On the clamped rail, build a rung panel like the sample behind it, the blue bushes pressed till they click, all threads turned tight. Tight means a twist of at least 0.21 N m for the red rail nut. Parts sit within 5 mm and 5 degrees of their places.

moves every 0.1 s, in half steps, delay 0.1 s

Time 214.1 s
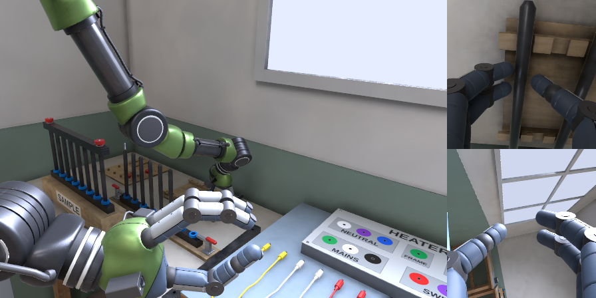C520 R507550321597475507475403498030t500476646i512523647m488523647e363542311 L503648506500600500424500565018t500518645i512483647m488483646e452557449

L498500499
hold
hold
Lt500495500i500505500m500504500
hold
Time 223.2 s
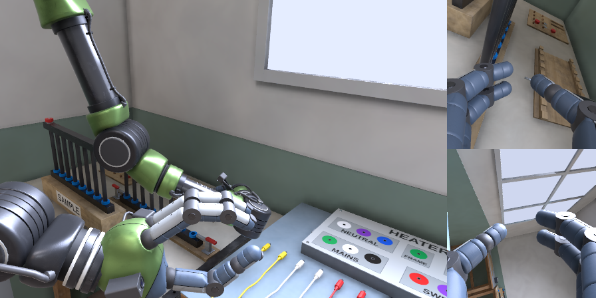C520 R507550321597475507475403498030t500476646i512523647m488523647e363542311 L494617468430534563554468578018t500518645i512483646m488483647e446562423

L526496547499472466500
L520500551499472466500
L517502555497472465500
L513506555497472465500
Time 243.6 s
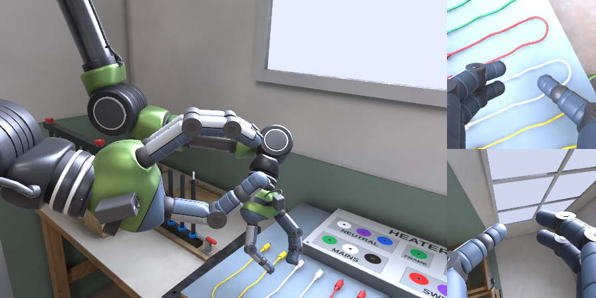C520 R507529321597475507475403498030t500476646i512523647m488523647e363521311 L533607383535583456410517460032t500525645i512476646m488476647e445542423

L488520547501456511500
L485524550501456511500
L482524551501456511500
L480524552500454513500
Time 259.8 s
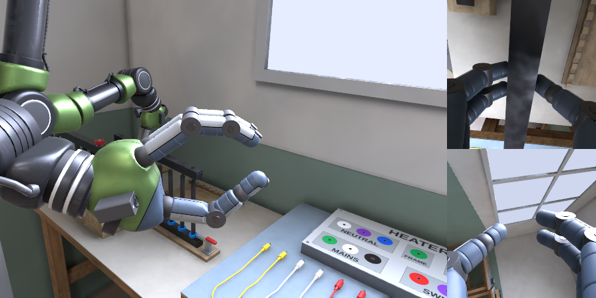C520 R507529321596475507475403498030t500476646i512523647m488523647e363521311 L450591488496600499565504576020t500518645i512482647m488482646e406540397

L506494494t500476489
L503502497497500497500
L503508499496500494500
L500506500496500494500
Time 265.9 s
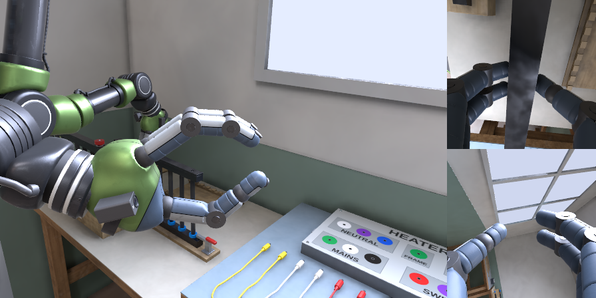C520 R507529321596475507475403498030t500476646i512523647m488523647e363521311 L450595488497600498565504576020t500519645i512482646m488482646e406540397

hold
L498498499
hold
hold
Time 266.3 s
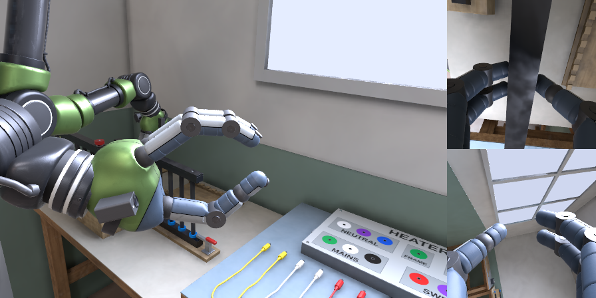C520 R507529321596475507475403498030t500476646i512523647m488523647e363521311 L450595488497600497565504576020t500519645i512482646m488482646e406540397

L501494498501500503500
L501490498503500503500
L503492497503500503500
L504496495
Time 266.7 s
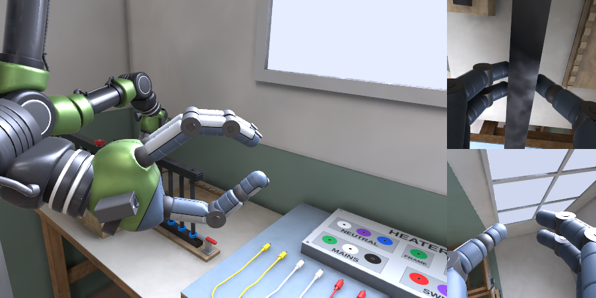C520 R507529321596475507475403498030t500476646i512523647m488523647e363521311 L450594488496600499565504576020t500519645i512482646m488482646e406540397

L504502495498500499500
L501504496497500497500
hold
L500500500499500497500
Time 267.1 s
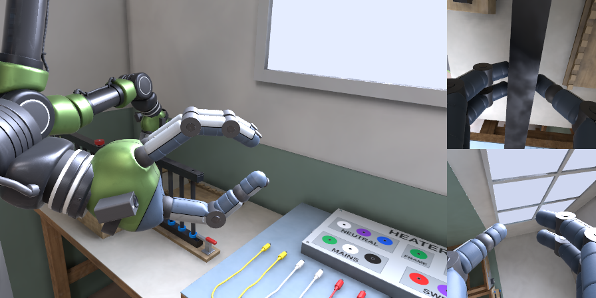C520 R507529321596475507475403498030t500476646i512523647m488523647e363521311 L450595488497600498565504576020t500519645i512482646m488482646e405540397

hold
hold
hold
L500500500t500481493i500519492m500518492
L500506500t500485495i500516494m500515494
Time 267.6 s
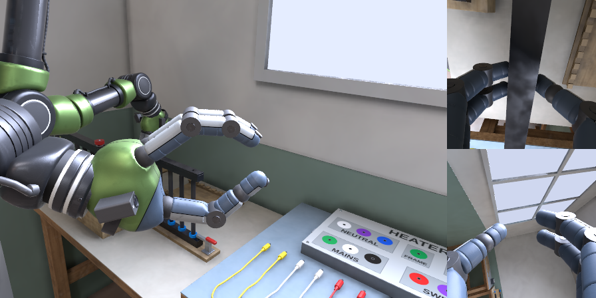C520 R507529321596475507475403498030t500476646i512523647m488523647e363521311 L450595488497600497565504576020t500519645i512482646m488482646e406540397

L497510501t500488496i500514494m500513495
L497512501t500489497i500512496m500511496
L498512499t500490497i500510496m500510496
L500512500t500490497i500509497m500509497
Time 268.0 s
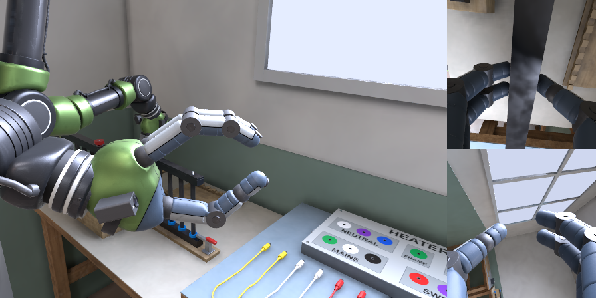C520 R507529321596475507475403498030t500476646i512523647m488523647e363521311 L450597488497600497565504576021t500520646i512483646m488482646e406540397

L500512500t500491497i500508497m500508497
L500498500m500507497
Li500507498
Lm500507498
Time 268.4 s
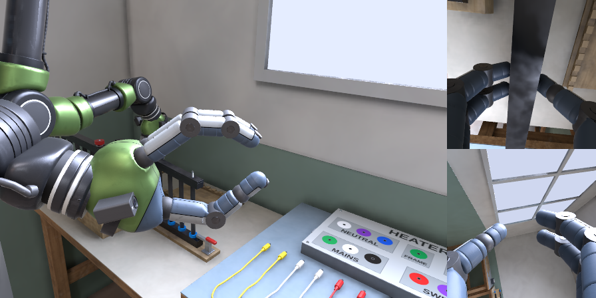C520 R507529321596475507475403498030t500476646i512523647m488523647e363521311 L450597488498600498565503576021t500521646i512483646m488482646e406540397

L500498500
hold
hold
L498492499
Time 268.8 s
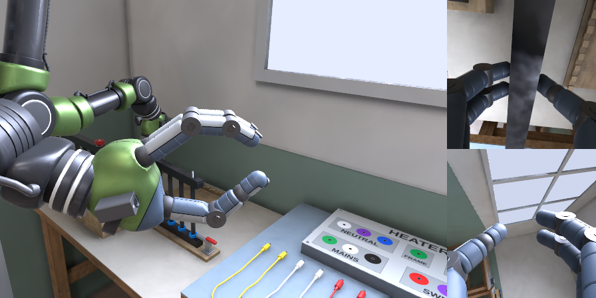C520 R507529321596475507475403498030t500476646i512523647m488523647e363521311 L450597488497600497565504576021t500521646i512482646m488482646e406540397

L500486500
L500472500
L500466500t500492498m500507498
L500472500
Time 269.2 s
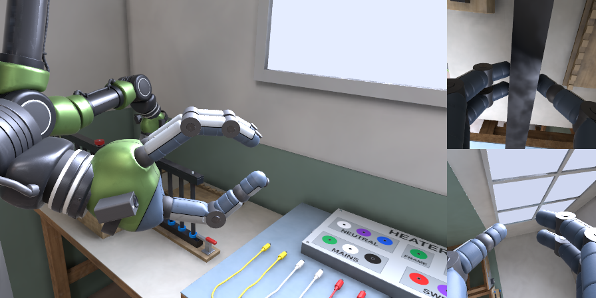C520 R507529321596475507475403498030t500476646i512523647m488523647e363521311 L450595488497600497565504576022t500521646i512482646m488482646e406540397

hold
Li500507498m500506498
L500496500
hold
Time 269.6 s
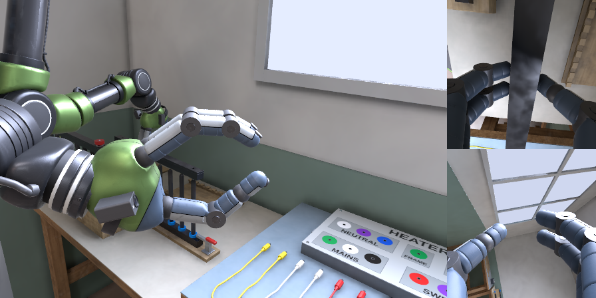C520 R507529321596475507475403498030t500476646i512523647m488523647e363521311 L450592488497600497565504576022t500521646i512483646m488482646e406540397

hold
hold
Lt500484494i500511496m500511496
Lt500476489i500518492m500518492
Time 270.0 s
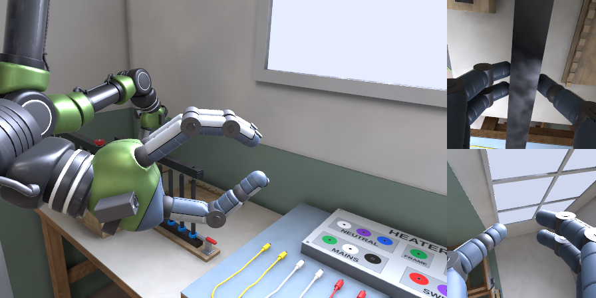C520 R507529321596475507475403498030t500476646i512523647m488523647e363521311 L450592488497600497565504576022t500521646i512482646m488482646e406540397

Lt500472487i500521491m500521491
Li500522490
Lm500521491
hold
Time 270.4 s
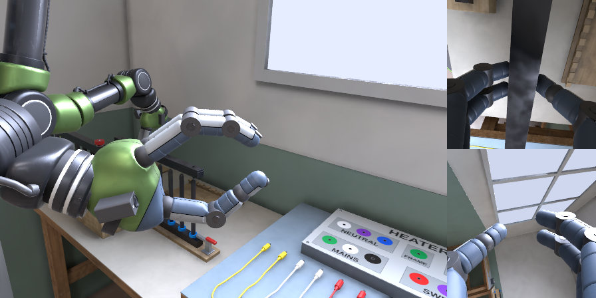C520 R507529321596475507475403498030t500476646i512523647m488523647e363521311 L450592488497600497565504576020t500519645i512483646m488483646e406540397

hold
hold
L501500498
L501504496
L499508496498500499500
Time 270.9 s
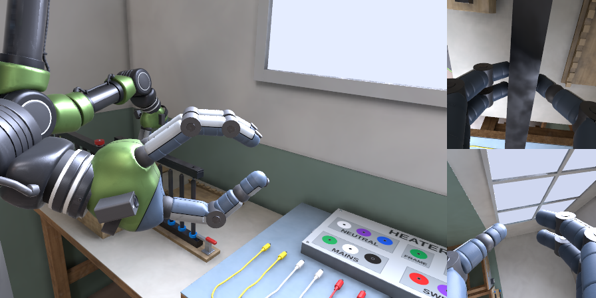C520 R507529321596475507475403498030t500476646i512523647m488523647e363521311 L450592488497600497565504576020t500519645i512483646m488483646e406540397

L499510497
L500512500
L500510500
hold
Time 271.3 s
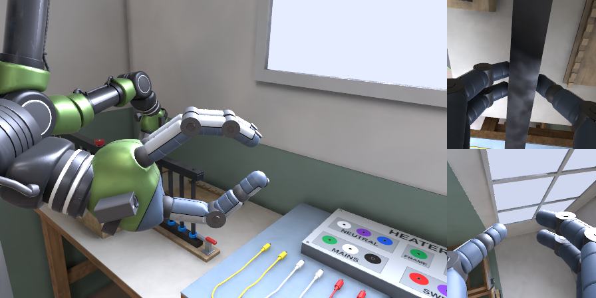C520 R507529321596475507475403498030t500476646i512523647m488523647e363521311 L450594488498600496565504576020t500519645i512483646m488483646e406540397

hold
hold
L501498498t500477490i500519492m500518492
Lt500481492i500515494m500515494
L503500497t500485494i500513495m500512495
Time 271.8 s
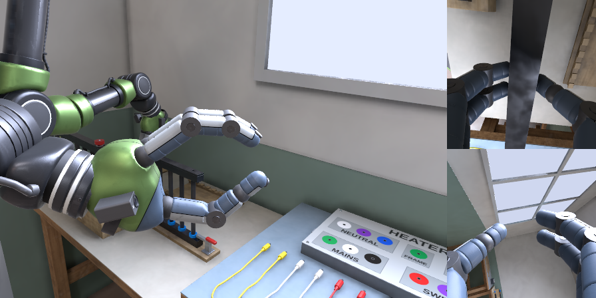C520 R507529321596475507475403498030t500476646i512523647m488523647e363521311 L450595487498600496565504576020t500520645i512483646m488483646e406540397

L503506499t500487495i500511496m500510496
L500508500t500489497i500510497m500509497
L497508501t500490497i500509497m500508497
L495506502i500508497m500508498
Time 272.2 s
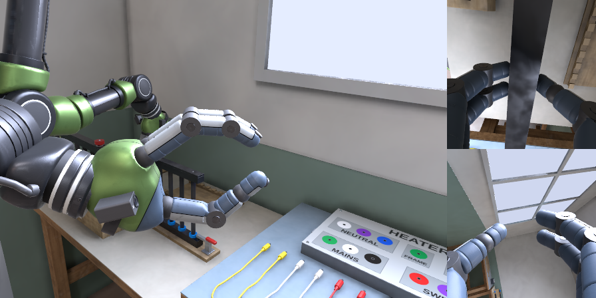C520 R507529321596475507475403498030t500476646i512523647m488523647e363521311 L451596487498600496565504576021t500520646i512482646m488482646e406540397

L497508503t500490497m500507498
L497508501t500491497i500507497
L500510500m500507498
L501512498i500507498
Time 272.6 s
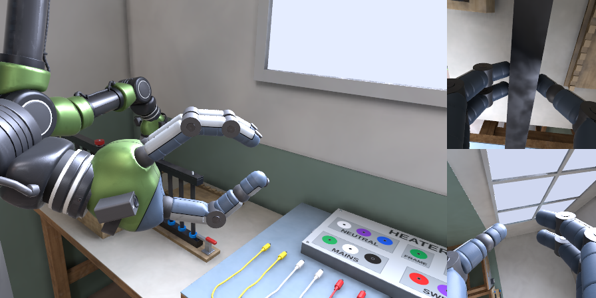C520 R507529321596475507475403498030t500476646i512523647m488523647e363521311 L450598488498600496565504576021t500521646i512482646m488482646e406540397

L501512498
L500512500
L498510499
L498512499t500492498m500507498
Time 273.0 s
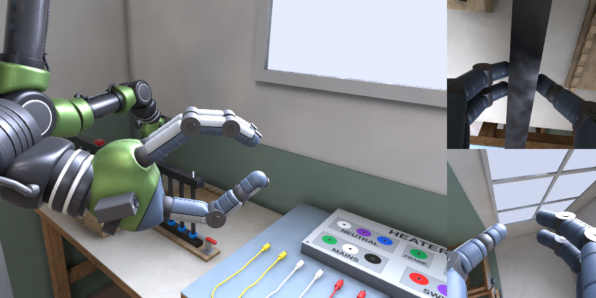C520 R507529321596475507475403498030t500476646i512523647m488523647e363521311 L450600488498600497565504576021t500520645i512482646m488482646e406540397

L501498498500500500500
L501496498
hold
hold
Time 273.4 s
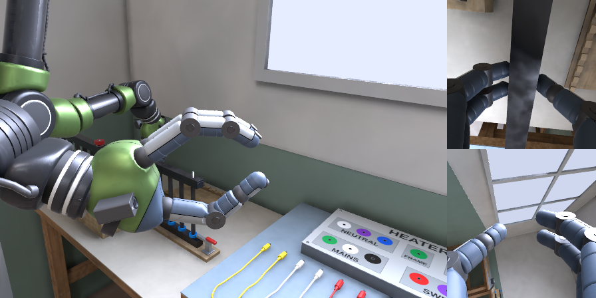C520 R507529321596475507475403498030t500476646i512523647m488523647e363521311 L450600488498600497565504576022t500521646i512482646m488482646e406540397

hold
hold
Lt500496499i500503499m500503499
Lt500499500i500501500m500501500
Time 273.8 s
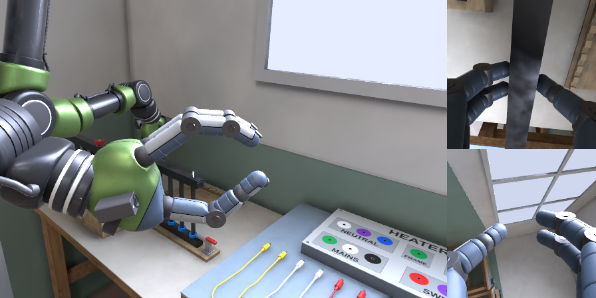C520 R507529321596475507475403498030t500476646i512523647m488523647e363521311 L450600488498600497565504576022t500521646i512482646m488482646e406540397

Lt500501500i500498500m500498500
L500492500t500503500i500497500m500497500
L498472499t500504500i500496500m500496500
L498448499t500504500i500496500m500496500
L500424500
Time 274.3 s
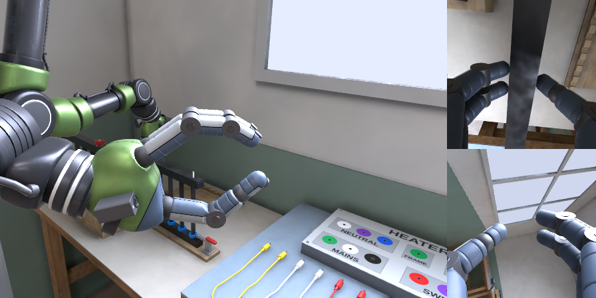C520 R507529321596475507475403498030t500476646i512523647m488523647e363521311 L450598488498600497565504576028t500524646i512479647m488479646e406540397

L500410500t500501499i500498500
L500416500
L498434499
L500462500
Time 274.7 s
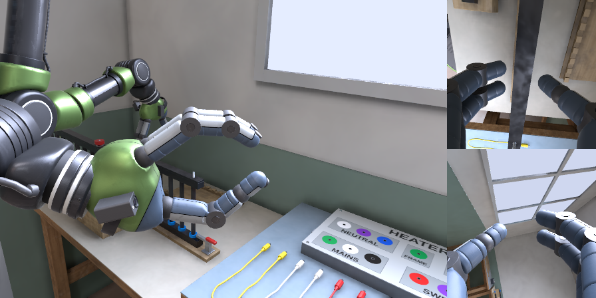C520 R507529321596475507475403498030t500476646i512523647m488523647e363521311 L450584488498600497565503576033t500526645i512476647m488476646e406540398

L500482500
hold
hold
hold
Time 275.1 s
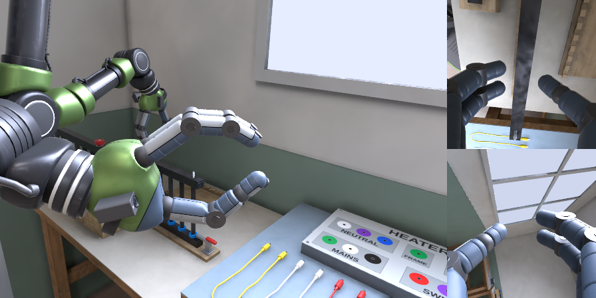C520 R507529321596475507475403498030t500476646i512523647m488523647e363521311 L450579488498600497565504576033t500526645i512476647m488476646e407541399

B500502501
B498509504
B496519508
B493529513
B491537517
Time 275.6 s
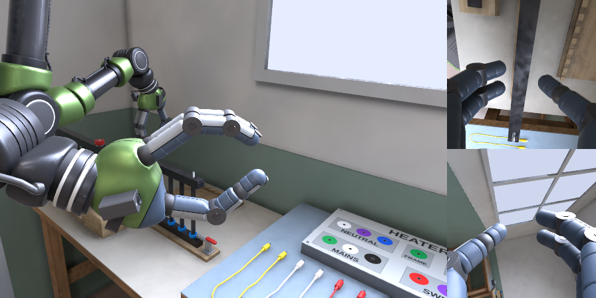C520 R507529324596475508475403497030t500476646i512523647m488523647e362521314 L448578490498600497564503577033t500526645i512476647m488476646e405541402

B489545521
B488552524
B486557526
B485560527
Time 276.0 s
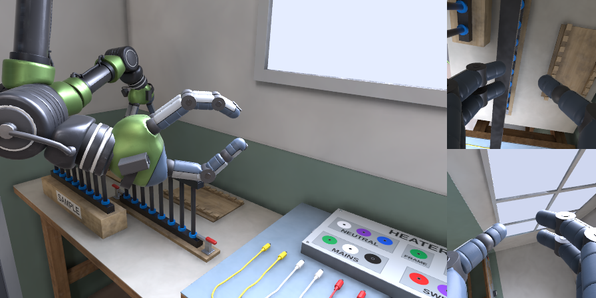C520 R503529351596475514475403496030t500476646i512523647m488523647e360521330 L434579513498600497559504581033t500526645i512476647m488476646e397541421

B485561528
B485562529
B485561529
B486559527
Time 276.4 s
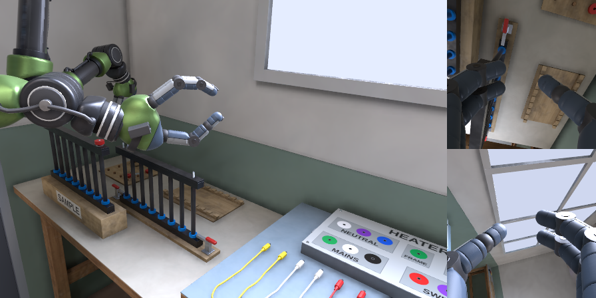C520 R495529386594475522475403494030t500476646i512523647m488523647e354521353 L412579541498600497552504585033t500526645i512476647m488476646e384541447

B487554525
B488549522
B490542519
B492534516
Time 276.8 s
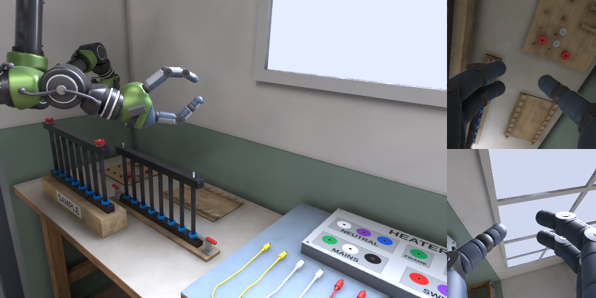C520 R485529417592475529476403493030t500476646i512523647m488523647e348521373 L391579566499600496545504589033t500526645i512476647m488476646e370541469

B494525512
B496516508
hold
hold
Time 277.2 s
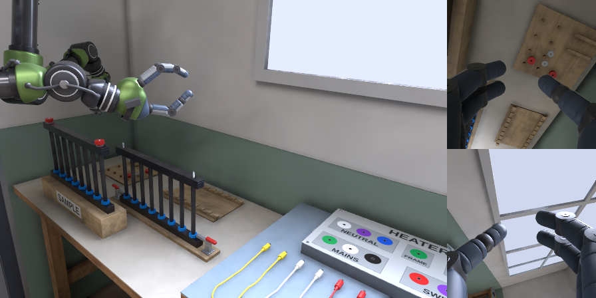C520 R479529432591475533476403492030t500476646i512523647m488523647e344521383 L379579577499600496542504591033t500526645i512476647m488476646e362541478

hold
hold
hold
hold
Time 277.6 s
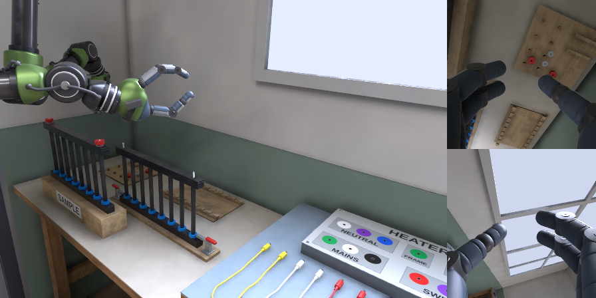C520 R480529431591475533476403491030t500476646i512523647m488523647e344521382 L380578575499600497542504591033t500526645i512476647m488476646e362541479

Li500499500m500499500
Lt500507503i500492502m500492502
Lt500523505i500477504m500477504
Lt500536503i500461502m500463503
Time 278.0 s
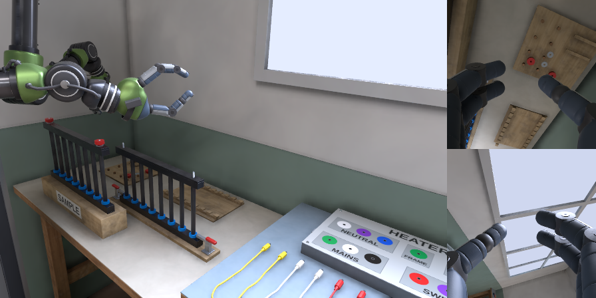C520 R480529432591475533476403491030t500476646i512523647m488523647e344521382 L379579576499600496542504591036t500527646i512474647m488474647e362541479

Lt500537499i500461498m500463499
Lt500529496i500471496m500471496
Lt500516496i500485496
hold
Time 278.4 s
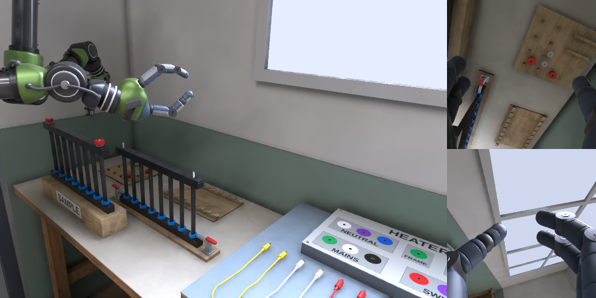C520 R480529431591475533476403491030t500476646i512523647m488523647e344521382 L380579576499600496542504591118t500568648i512432649m488434649e362541479

hold
L494506505501508508500t500497499i500503499m500503499
L486512510504518515500t500488500i500512500m500511500
L479516517506526523500i500512500m500511500
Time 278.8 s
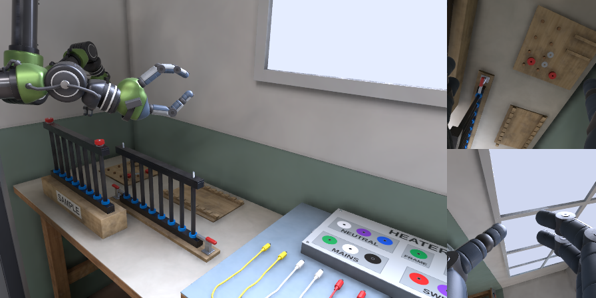C520 R480529431591475533476403491030t500476646i512523647m488523647e344521382 L379579576498600497543504590126t500574646i512427647m488428647e362541479

L475518522508532527500t500489500i500512500m500511500
L474518523508534530500t500490499i500511499m500510499
L476518524507534529500t500490500i500511500m500510500
L477514526507534529500t500489500i500512500m500511500
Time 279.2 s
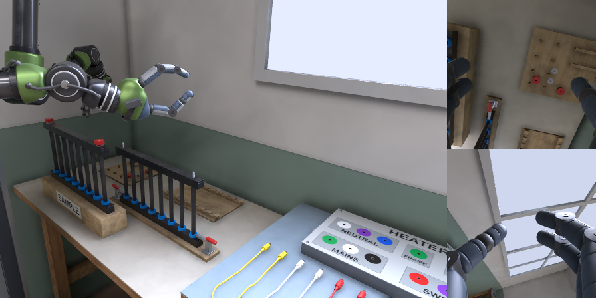C520 R480529431591475533476403491030t500476646i512523647m488523647e344521382 L375582580482598503558509581100t500559646i512443647m488442647e362541481

L479512527507534529500t500489499i500513496m500512498
L482512526507536529500t500489496i500512492m500511495
L482512526507536529500t500489491i500513486m500512489
L483510527507536529500t500487485i500512488m500513486
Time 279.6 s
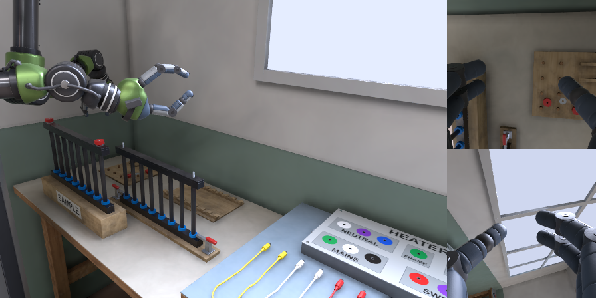C520 R480529431591475533476403491030t500476646i512523647m488523647e344521382 L370585585466593512572518568071t500546645i512459643m488457645e361542483

L487508530507536529500t500488488i500511492m500511489
L489506529505536528500t500489492i500510497m500510494
L491506530505536528500t500490497i500510499m500509498
L493504531505536528500t500490499i500506499m500512499
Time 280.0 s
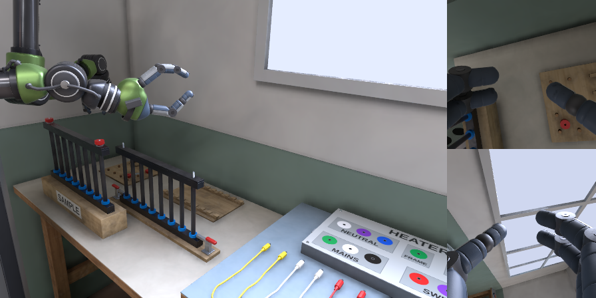C520 R480529431591475533476403491030t500476646i512523647m488523647e344521382 L367586591454585525581529551042t500531631i512473631m488471631e361542484

L496504531505536528500t500495500i500505500m500505500
L498502530505536528500t500495500i500505500m500505500
L501504530505536528500t500499500i500501500m500501500
L504502529502536528500t500496498i500502499m500503499
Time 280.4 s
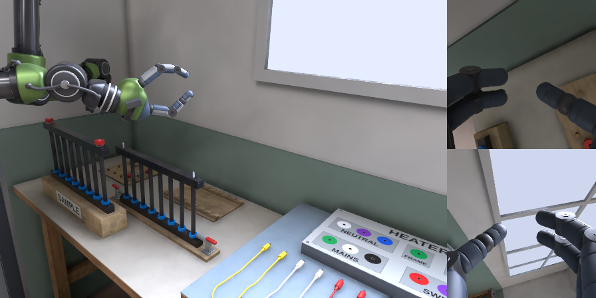C520 R480529431591475533476403491030t500476646i512523647m488523647e344521382 L366587597447575539584543533025t500522630i512480631m488480631e361543486

L505502531502536528500t500499500i500501500m500501500
L507502529502536528500t500497499i500503499m500502499
L509502528503536527500t500500501i500501500m500501500
L512502528503538527500t500498499i500502499m500502499
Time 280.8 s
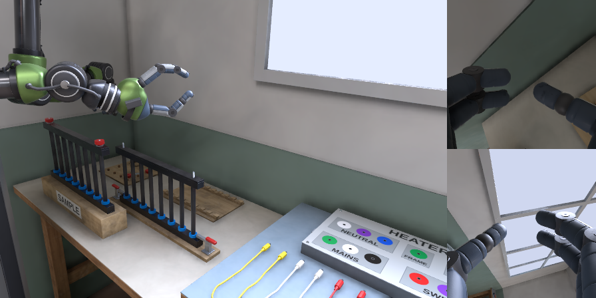C520 R480529431591475533476403491030t500476646i512523647m488523647e344521382 L367587603444565552581557515020t500519629i512482630m488482630e360543488

L515502527502538526500t500499500i500501500m500501500
L518504527501538527500t500497499i500502500m500502500
L519504525501536527500t500501501i500499501m500499501
L522504525502536526500t500500501i500499501m500499501
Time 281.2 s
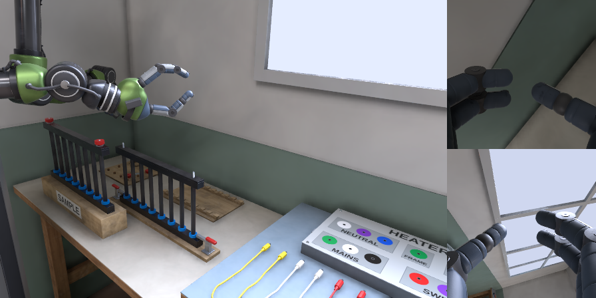C520 R480529431591475533476403491030t500476646i512523647m488523647e344521382 L370587608448555566571570498017t500518629i512484630m488484630e360543490

L524504524502538526500t500501501
L526504523502538526500
L527506521501538527500
L528506519501538527500
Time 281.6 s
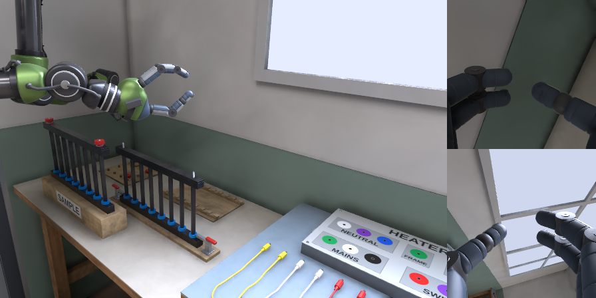C520 R480529431591475533476403491030t500476646i512523647m488523647e344521382 L374588613457546578556581483018t500518629i512483631m488483631e360544491

L530508516501538527500
L530510516501536527500
L533510516499536526500
L534510514499538526500
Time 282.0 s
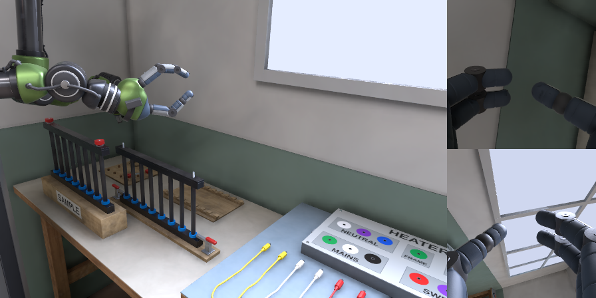C520 R480529431591475533476403491030t500476646i512523647m488523647e344521382 L380589617469539587536589473018t500518629i512483631m488483631e360544493

L536512511499538526500
L536514508499538526500
L536514508499538526500
L535516505497538525500
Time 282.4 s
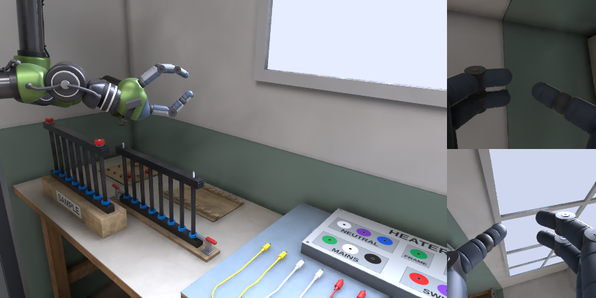C520 R480529431591475533476403491030t500476646i512523647m488523647e344521382 L386592619484536592514593466018t500518629i512483631m488483631e361544495

L535516502497536525500
L524512500499524516500
hold
hold
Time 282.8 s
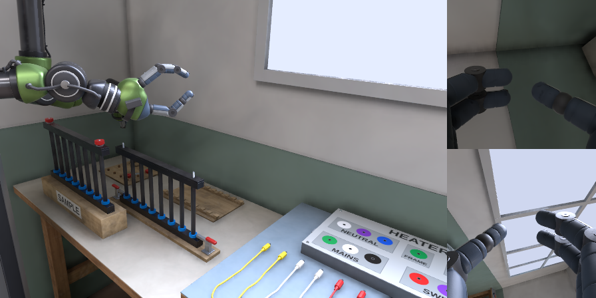C520 R480529431591475533476403491030t500476646i512523647m488523647e344521382 L393594620498536593492593464018t500518629i512483631m488483631e361545496

hold
L513506499500514510500
L524514500499526519500
L536520498497536525500
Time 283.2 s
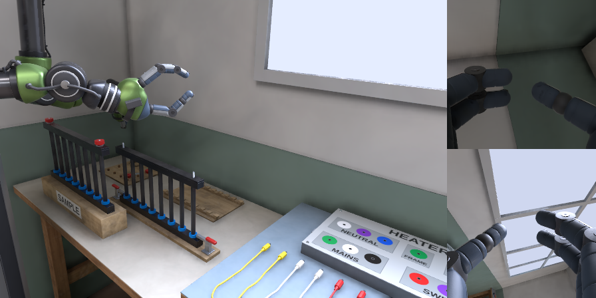C520 R480529431591475533476403491030t500476646i512523647m488523647e344521382 L394595620501536593489593465018t500518629i512483631m488483631e361545496

L537522496496538527500
L536524494496538527500
L535524492498538528500
L534524490497538525500
